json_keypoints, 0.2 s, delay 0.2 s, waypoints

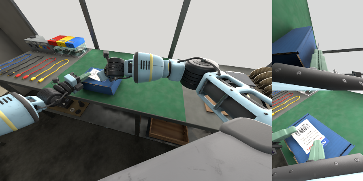R 684 24 870, 70 31 -64, 41 -91 1, 0. L 713 120 876, 70 -71 -9, -20 -32 93, 0. Base. Camera 215 -24 1223, 63 -20 -75, -30 -95 0
{"right": {"points": [600.1, -13.3, 946.6, 680.2, 33.0, 869.6, 688.4, 14.7, 869.7]}, "left": {"points": [629.2, 204.8, 886.8, 711.2, 116.6, 884.9, 715.2, 123.0, 866.1]}, "base": [0.0, 0.0, 0.000]}

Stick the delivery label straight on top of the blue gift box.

{"right": {"points": [600.5, -13.6, 945.0, 680.2, 33.0, 867.6, 688.4, 14.8, 867.7]}, "left": {"points": [629.6, 206.4, 886.7, 710.8, 117.5, 884.9, 714.8, 123.8, 866.3]}, "base": [0.0, 0.1, 0.000]}
